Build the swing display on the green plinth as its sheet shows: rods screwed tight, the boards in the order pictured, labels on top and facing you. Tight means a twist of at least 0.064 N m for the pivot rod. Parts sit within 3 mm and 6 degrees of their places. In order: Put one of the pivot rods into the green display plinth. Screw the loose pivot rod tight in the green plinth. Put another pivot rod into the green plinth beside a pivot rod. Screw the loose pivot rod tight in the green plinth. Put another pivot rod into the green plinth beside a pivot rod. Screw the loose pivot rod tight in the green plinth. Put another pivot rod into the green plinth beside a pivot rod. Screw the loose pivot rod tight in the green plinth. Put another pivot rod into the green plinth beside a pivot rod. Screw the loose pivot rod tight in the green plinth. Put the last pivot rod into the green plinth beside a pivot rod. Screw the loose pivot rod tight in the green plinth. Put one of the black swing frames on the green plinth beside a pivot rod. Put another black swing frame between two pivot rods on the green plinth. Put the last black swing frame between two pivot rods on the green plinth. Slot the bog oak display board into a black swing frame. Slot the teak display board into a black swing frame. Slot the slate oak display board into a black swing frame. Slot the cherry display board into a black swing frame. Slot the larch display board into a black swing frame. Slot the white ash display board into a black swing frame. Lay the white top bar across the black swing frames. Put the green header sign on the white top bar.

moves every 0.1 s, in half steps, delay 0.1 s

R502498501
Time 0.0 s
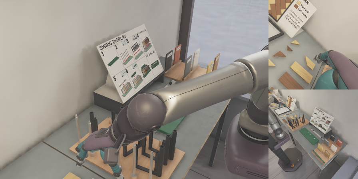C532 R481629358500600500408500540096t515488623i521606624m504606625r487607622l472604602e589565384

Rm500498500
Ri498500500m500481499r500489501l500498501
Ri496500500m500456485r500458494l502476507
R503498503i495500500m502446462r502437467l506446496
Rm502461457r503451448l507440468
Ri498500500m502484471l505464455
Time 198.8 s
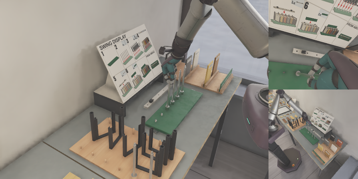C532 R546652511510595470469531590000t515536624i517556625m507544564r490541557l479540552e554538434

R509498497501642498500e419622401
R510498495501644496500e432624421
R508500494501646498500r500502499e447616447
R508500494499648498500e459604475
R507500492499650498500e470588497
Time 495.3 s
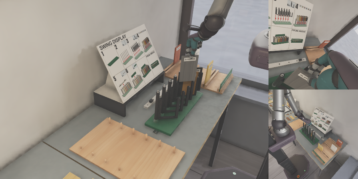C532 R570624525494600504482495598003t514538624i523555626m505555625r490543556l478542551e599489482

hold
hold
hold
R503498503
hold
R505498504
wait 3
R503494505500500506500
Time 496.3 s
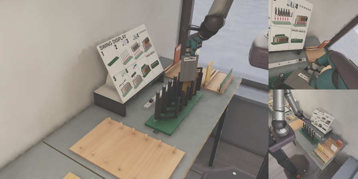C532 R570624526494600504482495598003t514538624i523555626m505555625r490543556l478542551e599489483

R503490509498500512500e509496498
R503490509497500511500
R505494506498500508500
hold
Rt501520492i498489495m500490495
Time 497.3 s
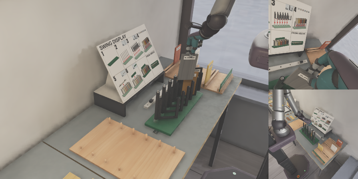C532 R570623527489599503482495598002t514538624i523555625m506555625r490543556l478542551e600489483

R504510501
R504510501
R504510501
R506510502
R508510502
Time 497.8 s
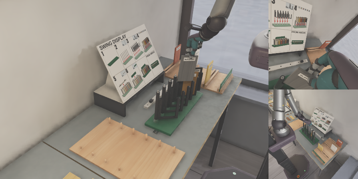C532 R570625527489599503482495598002t514538624i523555625m506555625r490543556l478542551e598491483

R508510502
R506510502
R504508501
hold
hold
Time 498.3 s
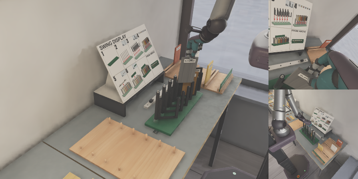C532 R570627527489599503482495598002t514538624i523555625m506555625r490543556l478542551e596492483

hold
R500508500501500498500
R494518498502500494500
R490530497502500492500
R491540495502502492500
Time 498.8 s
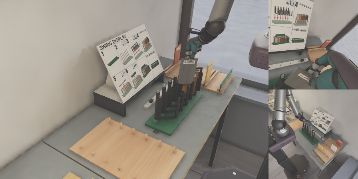C532 R569630527491600504482495598002t514538624i523555625m506555625r490543556l478542551e593495483

R495554494
R500570494503504497500
R504578493502504499500
R504578495502506501500
R506570495
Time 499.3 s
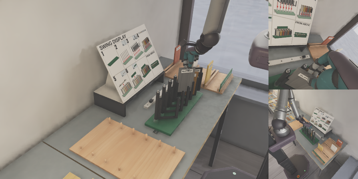C532 R568644526494600505484494599002t514538624i523555625m506555625r490543556l478542551e581508482

R502556499
R504542499
R502530501
R504518501
hold
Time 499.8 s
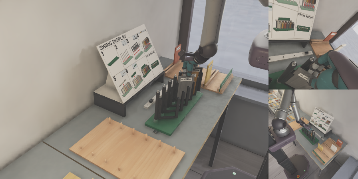C532 R568653525493600506485494599002t514538624i523555625m506555625r490543556l478542551e575517483

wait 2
Rt500510497i500495498m500495498
Rt499500500i500499500m500499500
Rt500498500i500502500m500502500
Rt500496500i500504500m500504500
Rt500495500i500506500m500507500r500499502l500499501
Rt501496500i500505500r500500504l500500503
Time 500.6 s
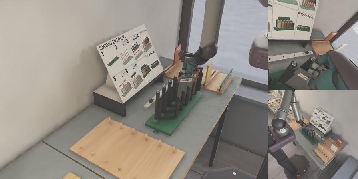C532 R568653525493600506485494599009t514534624i523558625m506558625r490543556l478542551e574517483

Rt501498500m500503500r500499504l500499503
Rt501500500l501498506
Rr500497504
Rr500498504l500500503
Rr500499504l500500502
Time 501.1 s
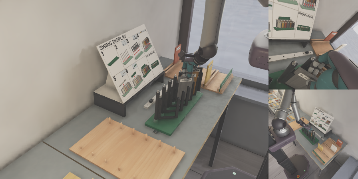C532 R568653525493600506485494599016t515531624i523562625m506563625r490540563l479539558e574517483

hold
hold
R502486501
R503470503r500500501
R505442518
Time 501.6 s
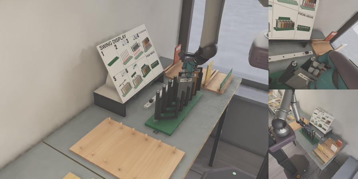C532 R568652525493600506485494599016t515531624i523562625m506563625r490540566l478539559e575516483

R506424542
R508428578
R511444610502498501500t500498500i501503500m500502500
R520466621503486497500
R532478616504470495500t500498500i500502500
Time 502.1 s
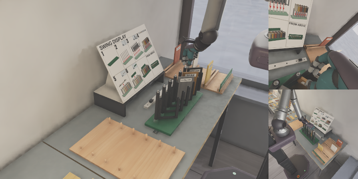C532 R570639541494600506484493598019t515530624i524564625m506564625r490540566l478539559e583505492

R549486602504458493500
R563492590506454493500
R572496582509452492500
R574496581509450492500
R575498585509450492500
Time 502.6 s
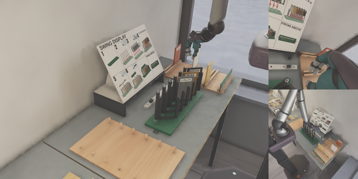C532 R582638560498600509454491588021t515529624i523565625m506565625r490540566l478539559e591503517

R571500596510452495500
R561502612507454496500
R546502626507460498500
R526500637503466497500
R508500642501472498500e573518578
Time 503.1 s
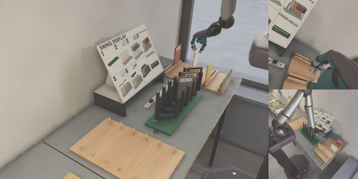C532 R593638583498599514429489569021t515529624i523565625m506565625r490540566l478539559e607505540

R479500640496478499500e564524567
R458500634492484500500e558530563
R433500626489490501500e556538563
R422500621487492502500e550548563
R427500618489488503500e518560553
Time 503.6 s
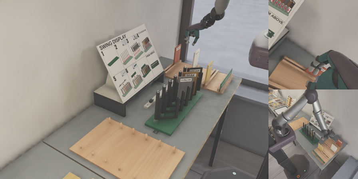C532 R584639610497600507421493561021t515529624i523565625m506565625r490540566l478539559e620511553

R442504618491484502500e484574541
R464510621494484498500
R483520626
R499534623
R506548612
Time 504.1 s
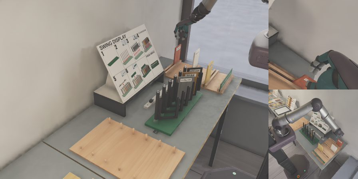C532 R576642636497600502416496554021t515529624i523565625m506565625r490540566l478539559e615529562

R508554579
R505552545
R504536516
hold
hold
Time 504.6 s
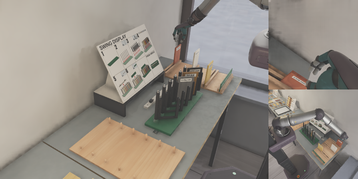C532 R577651647497600502416496554021t515529624i523565625m506565625r490540566l478539559e615545566

hold
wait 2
R499498496
R498498493
hold
hold
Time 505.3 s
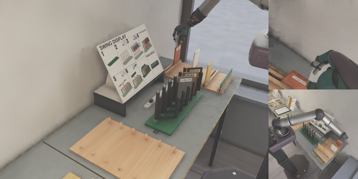C532 R577651647496600502416496554021t515529624i523565625m506565625r490540566l478539559e615545566

hold
R501510498
R503522497
R503538497
R503548497
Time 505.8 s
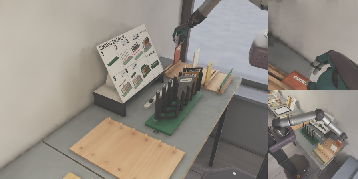C532 R577655646497600502416496554021t515529624i523565625m506565625r490540566l478539559e615547567

R501544498
R501538496
R501520498
hold
hold
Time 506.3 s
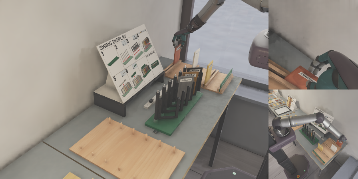C532 R577662646497600502416496554021t515529624i523565625m506565625r490540566l478539559e615553568

Rt500505500i500496500m500495500
hold
Rt500505500i500495500m500494500
Rt500505500i500495500m500494500
Rt500504500i500495500m500494500
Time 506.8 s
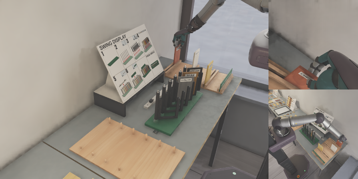C532 R577662646497600502416496554008t515535624i523559625m506558626r490540566l478539559e615553568

Rt500505500i500495500m500494500
Rt500500499i500495500m500499499
Rt500500499i500494500
Rt501511497i499497498m500494497r500500499
Rt502521494i498494497m499490496r500500497l501500497
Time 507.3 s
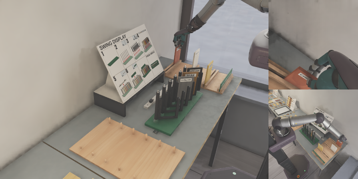C532 R577662646496600502416496554005t515535625i524554626m506555625r490540566l478539559e615553568

Rt503527490i498491495m499488495
Ri498489495m499487494r500500497
Rt503523490r500500497l501500498
Rm499487493r500500497l501501498
Rr500500497l500500498
Rr500500497l500500498
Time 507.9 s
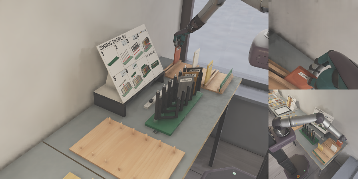C532 R577662646497600502416496554002t515537624i524555625m507554626r490540560l479540555e615553568

hold
R501490498i497490496r500501498l500501498
R501478498e504486501
R500454494
R500422487r499501499l500501499
R500400466
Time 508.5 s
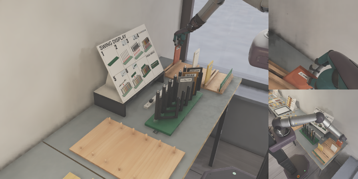C532 R577658646497600502416496554002t515537624i523555625m507554626r491540558l479540552e616548567

R497390441
R495398411500498500500t502523491r500501499l500501499
R493410391e509366448
R501424379499502502500
R513436372501508502500m498487493r500502499
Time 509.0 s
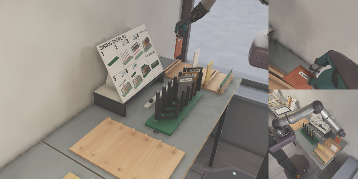C532 R576638632496600503416495554002t516537624i523555625m507554625r490542556l478542551e617521558

R534448370503508503500
R555456372505500504500
R567462374505494506500
R569466374507490506500
R557468371505492506500
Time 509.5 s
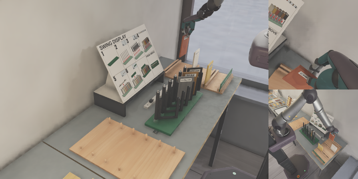C532 R584628607493600506417491555002t516537625i523555625m508554625r490543555l478542551e627501548

R546468368505496504500
R529466362501504502500
R513464360501512502500
R496464361498522501500
R481464361498530501500
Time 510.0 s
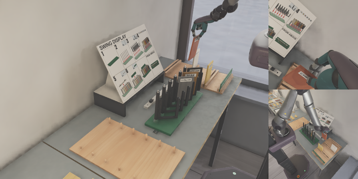C532 R590621580490599509418487556002t516537625i523555625m508554625r490543555l478542551e626489533

R470466370494538498500i498490496m497486492
R463468380494542498500
R458472396492546498500
R455478413492548500500
R454482430492548500500
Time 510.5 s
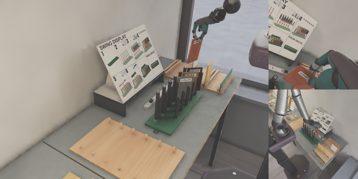C532 R583614555493599508436489576002t517537625i523555625m509554625r490543555l478542551e618481508

R455484441494546500500
R457486448494544500500e460510369
R464488454495538503500e466516375
R470490460495532503500
R477490466497526503500e475524394
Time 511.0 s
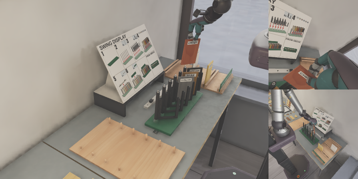C532 R574612544495600506463493593002t516537625i523555625m509554625r490543555l478542551e610483483

R476490468497524503500t500523491i499491497m496485492e483522409
R477488460497526503500e502508444
R478488449497528503500e520494481
R485488433496528501500m500488493e533482501
R491486405
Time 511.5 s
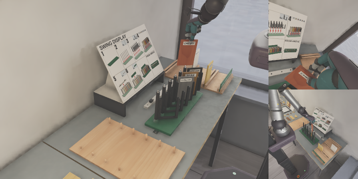C532 R568609536493600505480494598002t515536625i524555626m505553625r490543555l478542551e611484472

R494492386
R496510382i498492497m497486493
R496532401500502500500
R490554436
R484566468m502489494
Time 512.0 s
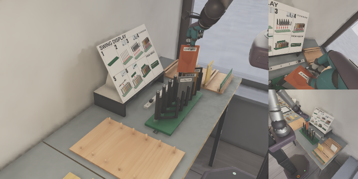C532 R566611514494600505487494599002t515536625i525555626m503552625r490543555l478542551e612484467

R482562490e436552456
R484552497
R485538500
R490528499
R494518500t500524490i497491496m499488493
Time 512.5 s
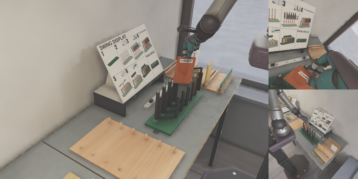C532 R562622512494600505487495599002t516536625i525555626m506553625r490543555l478542551e602493460

hold
hold
hold
hold
hold
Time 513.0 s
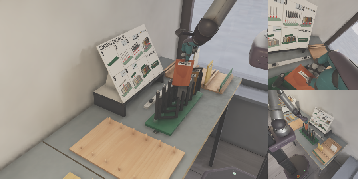C532 R561624512494600505487495599002t516537625i524556625m505553625r490543555l478542551e600495459

R504498501t499523491i498490496
R505498504
hold
hold
hold
R504500501500494500500
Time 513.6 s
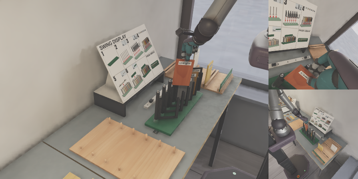C532 R562624512494600505487495599002t515537625i524555625m505553625r490543555l478542551e600494459

R504500501500488500500
R504502501500482500500
R504502501502482501500
R504502501502486501500
hold
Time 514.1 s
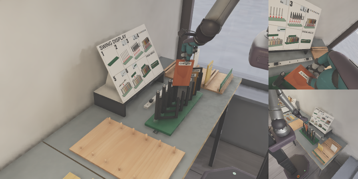C532 R562625512494600505477494597002t515537625i524555625m505553625r490543555l478542551e601496455

hold
Rt498523491
hold
hold
R502500501
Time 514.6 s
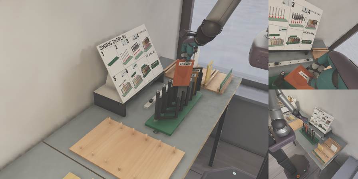C532 R562625512494600505476494597002t515537625i524555625m505553625r490543555l478542551e601496454

R502504501
R502508499
R504510499
R504510499
R506510502
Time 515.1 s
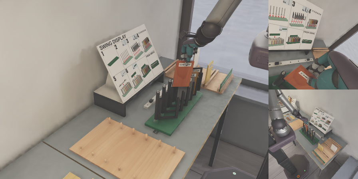C532 R562626512494600505476494597002t515537625i524555625m505553625r490543555l478542551e600498453

R506510502
R506510502
R506508502e495516482
hold
hold
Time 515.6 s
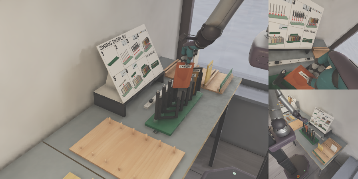C532 R562628512494600505476494597002t515537625i524555625m505553625r490543555l478542551e598501450

hold
hold
R498508501499500498500t497523491i498490496m500487493
R494518500500500494500
R492530500500500492500
R491540502500498492500t499523491m504486492
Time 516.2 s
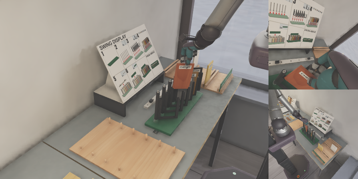C532 R562630512495600505476494597002t513536625i524555625m501553625r490543555l478542551e596502452

R495556503498498493500
R496570505497496497500
R500578506496496499500m500487493e463608428
R500578506496496501500e475626409
R503568503e490620416
